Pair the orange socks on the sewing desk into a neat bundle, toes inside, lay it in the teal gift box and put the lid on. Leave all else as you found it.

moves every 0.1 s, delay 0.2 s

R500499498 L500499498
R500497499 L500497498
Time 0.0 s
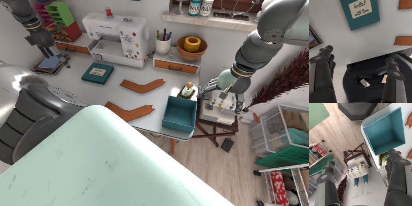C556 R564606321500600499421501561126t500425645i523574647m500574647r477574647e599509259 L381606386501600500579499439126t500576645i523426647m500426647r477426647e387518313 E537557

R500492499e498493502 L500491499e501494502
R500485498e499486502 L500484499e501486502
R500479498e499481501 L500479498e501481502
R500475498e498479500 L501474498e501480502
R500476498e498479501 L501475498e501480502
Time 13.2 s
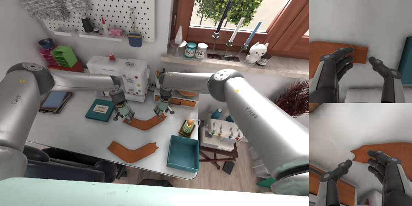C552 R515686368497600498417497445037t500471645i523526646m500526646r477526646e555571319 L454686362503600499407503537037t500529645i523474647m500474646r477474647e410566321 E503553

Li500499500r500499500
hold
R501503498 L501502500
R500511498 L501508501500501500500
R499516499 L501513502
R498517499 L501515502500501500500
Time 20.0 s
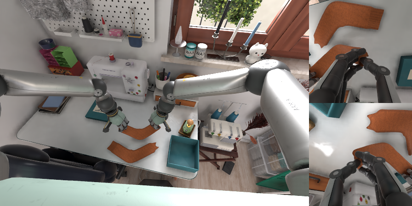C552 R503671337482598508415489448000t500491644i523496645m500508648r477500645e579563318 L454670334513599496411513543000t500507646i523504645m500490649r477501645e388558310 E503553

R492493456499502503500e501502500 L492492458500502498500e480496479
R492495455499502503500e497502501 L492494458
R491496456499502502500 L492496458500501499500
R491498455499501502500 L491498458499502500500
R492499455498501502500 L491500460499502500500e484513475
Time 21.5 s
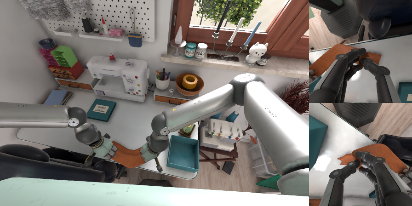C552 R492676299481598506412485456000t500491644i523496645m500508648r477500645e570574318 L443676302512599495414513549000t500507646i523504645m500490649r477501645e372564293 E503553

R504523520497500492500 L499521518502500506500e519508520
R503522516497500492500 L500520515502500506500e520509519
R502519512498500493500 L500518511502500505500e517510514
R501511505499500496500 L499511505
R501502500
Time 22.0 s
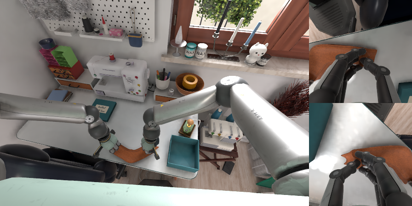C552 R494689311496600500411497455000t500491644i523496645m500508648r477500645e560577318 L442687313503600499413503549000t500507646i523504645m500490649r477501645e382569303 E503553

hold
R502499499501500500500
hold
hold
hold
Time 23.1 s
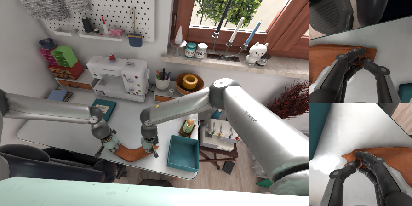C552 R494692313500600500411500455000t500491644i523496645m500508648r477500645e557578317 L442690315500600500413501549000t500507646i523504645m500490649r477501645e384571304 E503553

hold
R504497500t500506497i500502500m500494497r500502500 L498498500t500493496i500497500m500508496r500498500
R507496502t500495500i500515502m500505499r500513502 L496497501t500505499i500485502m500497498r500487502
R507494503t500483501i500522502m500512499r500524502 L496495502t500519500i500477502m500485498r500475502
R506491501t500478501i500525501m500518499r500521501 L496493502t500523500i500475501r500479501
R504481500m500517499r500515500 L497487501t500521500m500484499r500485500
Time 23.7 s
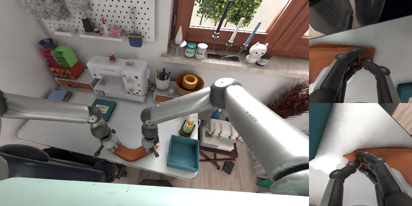C552 R496691314500600500411500455000t500491644i523499645m500509648r477503645e558578318 L441690315500600500413501549000t500507645i523500645m500490648r477498645e384570303 E503553

R502470500i500515500r500511500 L500481500500501501500t500512500i500486500m500490500r500488500
R501460499502500501500i500509500r500507500 L507480500500507501500
R502455498504500502500e512471505 L515483500500515500500
R508451499505500504500e520465504 L524487499500524500500m500499500r500498500
R518452499506500503500e527468501 L530492499500531500500
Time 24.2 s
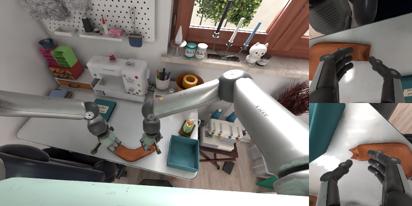C552 R497678314499600501411500455040t500470645i523527647m500528646r477527647e562570319 L440683316500600500415500553040t500530645i523473646m500472647r477473647e382566303 E503553

R539463501505500500500e539473497 L536496499500536500500
R556476502504500498500e549477492 L538499499500538500500e535499526
R565485503504501497500e555482486 L538500499500539500500e538500524
R566488503504501497500e556484481 L538498500500540500500e539497522
R565489502504500496500 L537499498500539500500
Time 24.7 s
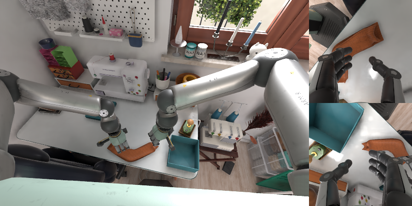C552 R513657315496599511411502455042t500469645i523529647m500529646r477529647e581554318 L457679316500600499460500591042t500531645i523471647m500471647r477471647e396565314 E503553

R566488502504500496500 L538499499500540500500
R566489503504500496500 L538500499500540499500
R566489503504501496500e554491457 L538499499500540499500
R566489503504501496500e552492450 L537499499500539500500e543494511
R565488503504500496500e549497443 L536499499500538500500e543493508
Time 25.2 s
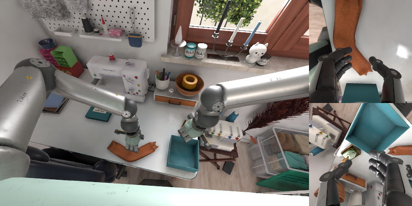C552 R549651317503598519411511456042t500469645i523529647m500529646r477529647e612547303 L477679315500600500534501594042t500531645i523471647m500471647r477471647e417564324 E503553

R563488503504500496500e543502440 L533500499500535500500e538495505
R559489502504500496500e535505441 L529503499499531500500
R546492501e523507454 L517508499498519503500
R531494501502501498500e513504469 L506513500497508505500
R515496501e505503487 L501510500
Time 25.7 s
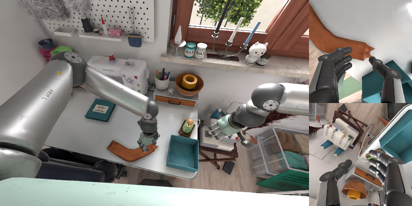C552 R584644319509596526411520458042t500469645i523529647m500529646r477529647e637546270 L496680315499600499586502550042t500531645i523471647m500471647r477471647e439562328 E503553

hold
L499499500501500500500
hold
L500499499500500500500
hold
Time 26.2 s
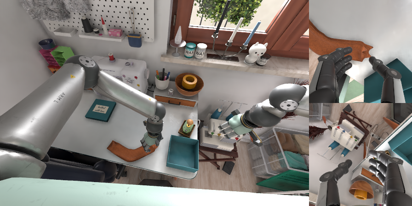C552 R593643320511596527412522459042t500469645i523529647m500529646r477529647e641548261 L498684315494600497590507544042t500531645i523471647m500471647r477471647e446564327 E503553

L499499499
hold
R498498500
R498498500
hold
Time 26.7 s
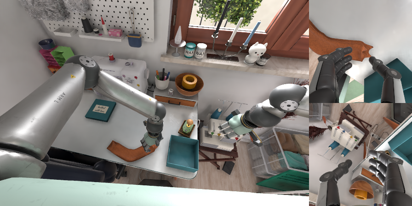C552 R593643320511596527411522459042t500469645i523529647m500529646r477529647e641548261 L498684315494600497590507544042t500531645i523471647m500471647r477471647e446564328 E503553

hold
L499501499
R498499499 L499507501500501500500
L499514502500502500500
L498517503500502500500
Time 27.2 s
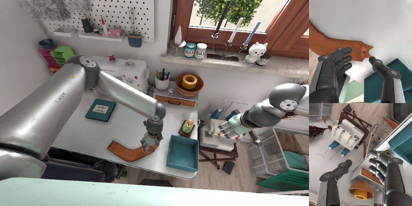C552 R592643320511596527411522459042t500469645i523529647m500529646r477529647e641548262 L498685315494600497590507544042t500531645i523471647m500471647r477471647e446565328 E503553

L498516502500502500500
L499510501
L499504500
L499502499
hold
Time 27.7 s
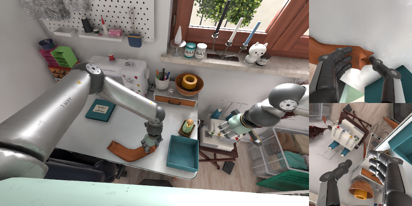C552 R592643320511596527411522459042t500469645i523529647m500529646r477529647e641548262 L498692317493600496591507541042t500531645i523471647m500471647r477471647e448570327 E503553

L498502499
Lt500501500
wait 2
Lt500497500i500503500m500503500r500503500
Lt500495500i500505500m500505500r500505500
hold
R499499499 Li500505500m500505500r500505500
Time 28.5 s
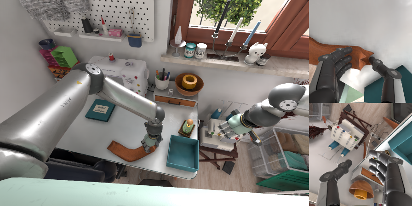C552 R592643320511596527411522459042t500469645i523529647m500529646r477529647e641548262 L498692317494600497591507541040t500530645i523472646m500472647r477472647e448570327 E503553

Lt500495500i500505500m500505500r500505500
Li500505500m500505500r500505500
Lt500495500i500505500m500505500r500505500
Lt500495500i500505500m500505500r500505500
Li500505500m500505500r500505500
Lt500495500i500505500m500505500r500505500
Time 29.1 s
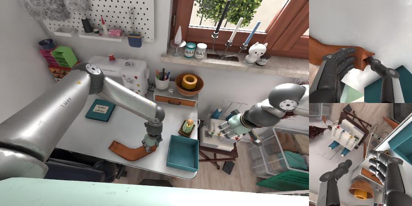C552 R592643320511596527411522459042t500469645i523529647m500529646r477529647e641548262 L498692317494600497591507541028t500525645i523480647m500479647r477480647e448570327 E503553

Lt500495500i500505500m500505500r500505500
Li500505500m500505500r500505500
L499502499t500495500i500505500m500505500r500505500
Lt500495500i500505500m500505500r500505500
Li500505500m500505500r500505500
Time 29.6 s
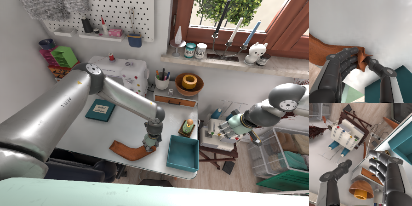C552 R592643320511596527411522459042t500469645i523529647m500529646r477529647e641548262 L498692317493600497591507541016t500519645i523487647m500485646r477486647e448570327 E503553

Lt500495500i500505500m500505500r500505500
L499501500t500495500i500505500m500505500r500505500
Lt500495500i500505500m500505500r500505500
Lt500495500i500505500m500505500r500505500
Lt500494500i500506500m500503500r500505500
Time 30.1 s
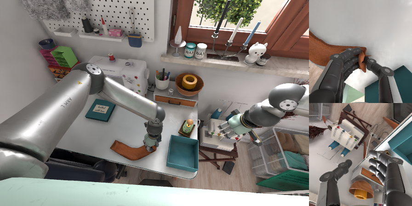C551 R592643320511596527411522459042t500469645i523529647m500529646r477529647e641548262 L498692317493600496591508541004t500513645i523493647m500491647r477492647e448570327 E503553

Lm500500499r500505500
Lt500496498i500502499m500503499r500502499
Lt500492496i500503498m500506498r500504498
Lt500489495i500505498m500509498r500505498
L499501499i500505498
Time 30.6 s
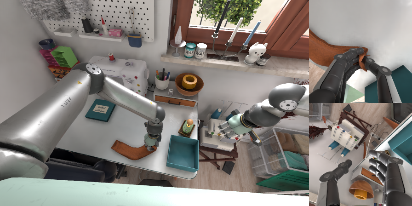C552 R592643320511596527411522459042t500469645i523529647m500529646r477529647e641548262 L498692317493600496591508541001t500511646i523499646m500491647r477497646e448570327 E503553

hold
hold
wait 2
L495492498502500498500e485500501
L489482497503501495500e467496502
L483478496503504493500e460491501
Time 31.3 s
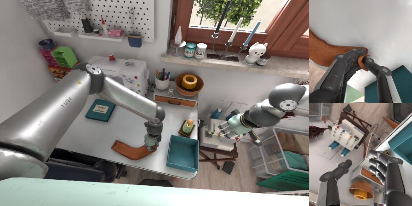C552 R592643320511596527411522459042t500469645i523529647m500529646r477529647e641548262 L498692317494600497591507541001t500510645i523503645m500491648r477500646e448570327 E503553

L478479495503508491500e456485499
L471484493503514490500t500491496m500510496e446488494
L466490491503519488500e430499484
L466498491502520487500e420513472
L466505491502518486500e423518462
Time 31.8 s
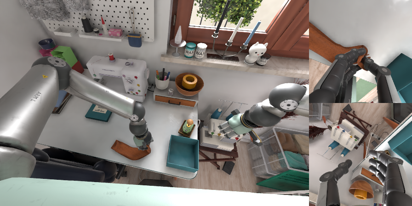C552 R592643320511596527411522459042t500469645i523529647m500529646r477529647e641548262 L486682315509600502596491525000t500508645i523503645m500490648r477501645e425565326 E503553

L470509493501514487500e438516461
L476511495501511489500e456511467
L484513497501507492500e473509477
L492514499501503494500e485512484
L497509499e492510490
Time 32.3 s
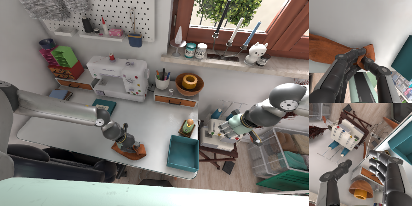C551 R593643320511596527411522459042t500469645i523529647m500529646r477529647e642548262 L472686312531595500595469498000t500508645i523503645m500490648r477501645e390571309 E503553

Le497504496
hold
L500500499
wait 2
L495498499
L490497499500500501500t500495497i500497501m500507497r500497500
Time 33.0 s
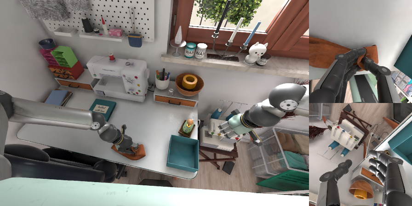C552 R593643320511596527411522459042t500469645i523529647m500529646r477529647e641548262 L470689312535594500594465497000t500508645i523503645m500490648r477501645e385575304 E503553

L488497499t500505499i500486502m500497498r500487501
L489496500500500501500t500514500i500481501m500489498r500484501
L489495500500500502500t500516500i500478501m500487498r500480501
L489493500500502504500t500514501i500485501m500488500r500485501
L486487500500506509500t500508500i500490501m500494500
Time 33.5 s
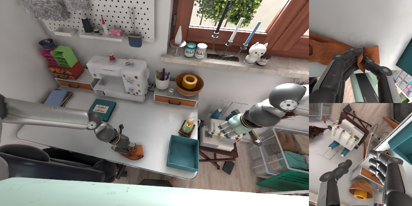C552 R593643320511596527411522459042t500469645i523529647m500529646r477529647e641548262 L466688312534594500594466497006t500512644i523494646m500488647r477492646e382573302 E503553

L483482501501511514500
L477484506503517514500t500501500e510486512
L471490511503523512500e503490505
L466496514502527509500
L467502515502525507500
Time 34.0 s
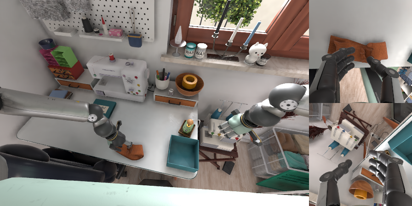C552 R593643320511596527411522459042t500469645i523529647m500529646r477529647e641548262 L456681313517599498597483481030t500525645i523478647m500477646r477478647e383566305 E503553

L475509512501516504500
L485514508
L493510503500501501500
L498503500
hold
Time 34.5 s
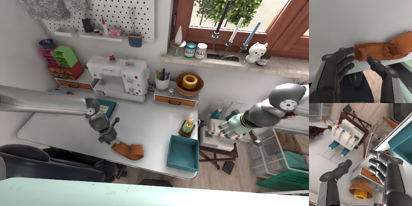C552 R593643320511596527411522459042t500469645i523529647m500529646r477529647e642548262 L442684320505600497585494448030t500525645i523478647m500477646r477478647e383565305 E503553

hold
L500503499t500503500i500496500m500497500r500496500
L502510498t500504500m500496500
L503514497i500496500r500496500
L503515497
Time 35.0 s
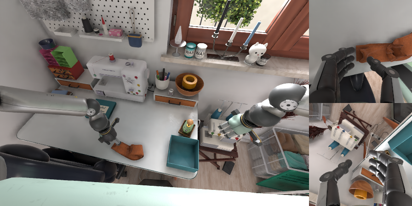C552 R593643320511596527411522459042t500469645i523529647m500529646r477529647e641548262 L442685321504600497585495448030t500525645i523477647m500477646r477477647e383565305 E503553

L502512498
L501506498
L500502499
L500502499
L500502499
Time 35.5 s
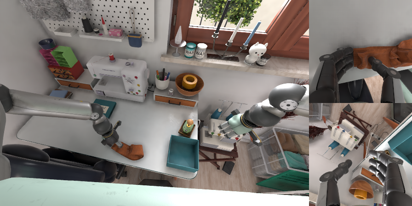C552 R593643320511596527411522459042t500469645i523529647m500529646r477529647e641548262 L443692320504600497585495448037t500528645i523473647m500473647r477473647e386570306 E503553

L500502499
Lt500501500
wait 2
Lt500497500i500503500m500503500r500503500
Lt500495500i500505500m500505500r500505500
hold
Lt500495500i500505500m500505500r500505500
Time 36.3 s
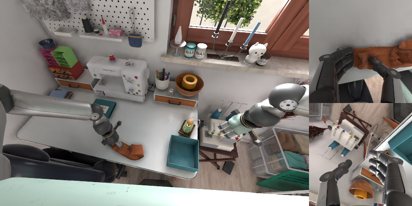C551 R593643320511596527411522459042t500469645i523529647m500529646r477529647e641548262 L443692320504600498585495448037t500528645i523473646m500474646r477473647e386570307 E503553

Lt500495500i500505500m500505500r500505500
Li500505500m500505500r500505500
Lt500495500i500505500m500505500r500505500
Lt500495500i500505500m500505500r500505500
Li500505500m500505500r500505500
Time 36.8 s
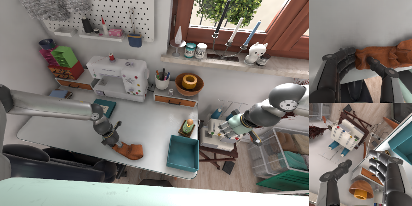C551 R593643320511596527411522459042t500469645i523529647m500529646r477529647e641548262 L443693320505600497585494448024t500523645i523480646m500481646r477481647e386570307 E503553

Lt500495500i500505500m500505500r500505500
Lt500495500i500505500m500505500r500505500
Lt500495500i500505500m500505500r500505500
Lt500495500i500505500m500505500r500505500
Lt500498500i500505500m500505500r500505500
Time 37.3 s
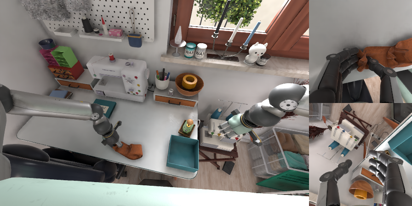C551 R593643320511596527411522459042t500469645i523529647m500529646r477529647e641548262 L443692320505600497585494448014t500519645i523487647m500488647r477487647e386570307 E503553

Lt500501500i500505500m500505500r500505500
Lt500501500i500505500m500506500r500505500
Li500505500m500506500r500506500
Li500505500m500506500r500506500
Lt500498500i500501500m500502499r500501500
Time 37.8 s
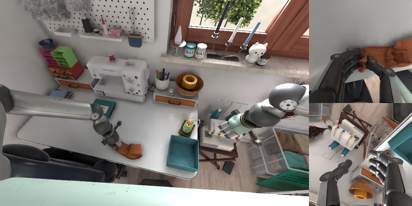C551 R593643320511596527411522459042t500469645i523529647m500529646r477529647e641548262 L443692320505600497585494448006t500518645i523494647m500494647r477494647e386570307 E503553

Lt500494499i500502499m500503498r500502499
Lt500491497i500503498m500505497r500503498
Lt500490497i500504498m500506497r500504498
hold
hold
hold
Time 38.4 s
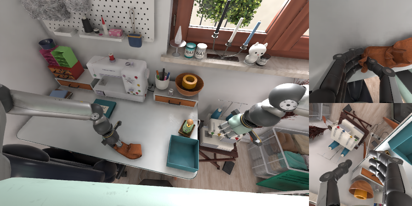C551 R593643320511596527411522459042t500469645i523529647m500529646r477529647e641548262 L443692320505600497585494448002t500516644i523500645m500496647r477500646e386570307 E503553

L503491498502500502500
L508480496503498504500
L516475495503494506500
L521475494503488508500t500493497
L528478493504480511500m500508497
L534483492504473514500
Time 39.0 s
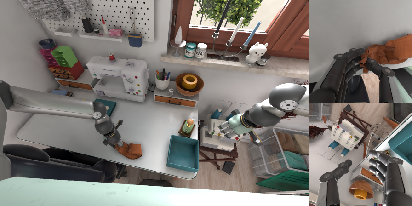C552 R593643320511596527411522459042t500469645i523529647m500529646r477529647e642548262 L447686319500600501588500452001t500514644i523501645m500495647r477501645e389568309 E503553

L537494492503472516500e581511534
L537503491502474517500e592507528
L532509491501478516500e589501518
L526512494501482515500e578500508
L516514497500490511500e557504500
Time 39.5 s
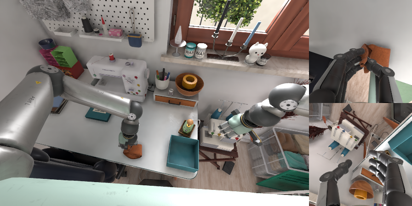C552 R593643320511596527411522459042t500469645i523529647m500529646r477529647e641548262 L464680314474597500596526495001t500514644i523501645m500495648r477501645e423570325 E503553

L508514498500496507500e537507497
L502509499500499504500e518507497
hold
hold
hold
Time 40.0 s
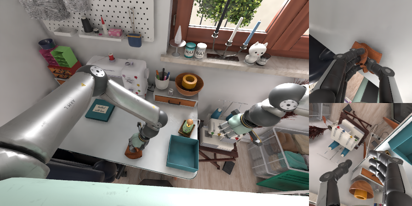C552 R592643320511596527411522459042t500469645i523529647m500529646r477529647e641548262 L472686312457590495589544512001t500514644i523501645m500495648r477501645e451572326 E503553

hold
hold
L498500500
L497501500
hold
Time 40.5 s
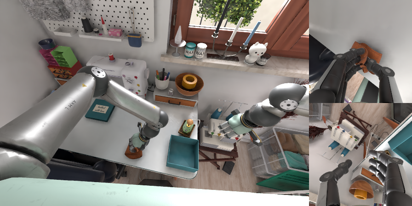C552 R592643320511596527411522459042t500469645i523529647m500529646r477529647e641548262 L472686312457590495589544512001t500514644i523501645m500495648r477501645e451572326 E503553

hold
hold
L504499500500500499500t500499500i500495502m500502499r500495502
L509498500500500498500t500520505i500477507m500478504r500470507
L510497501500500498500t500543504i500450506m500449502r500442504
L510498501500500498500t500547502i500445501m500442498r500439499
